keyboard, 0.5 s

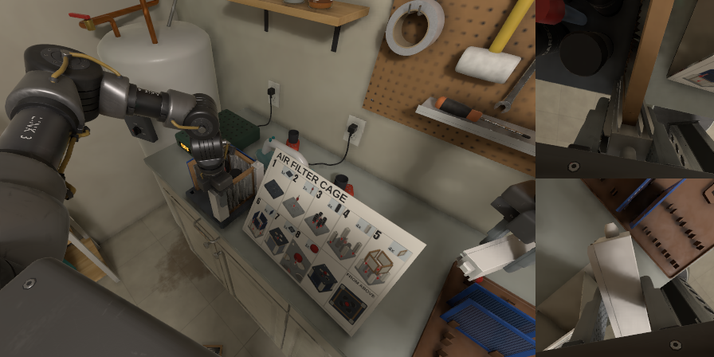R 393 388 201, 0 100 0, 30 0 -96, 35. L -150 586 482, -1 100 0, 72 0 -69, 36. Base. Head 25 46. Camera 1588, 0 72 70, 100 0 0

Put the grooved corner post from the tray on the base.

R> x12 L> f10 x11
